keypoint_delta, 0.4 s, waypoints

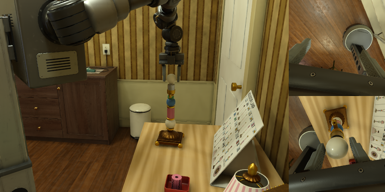R 123 280 1132, 0 100 0, 98 0 -20, 54. L -406 91 1421, 0 100 0, 59 0 -81, 110. Base. Camera 1364, 0 31 95, 100 1 0

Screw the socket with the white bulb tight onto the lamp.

R500501500512499497487499503 L500500500 B500500500
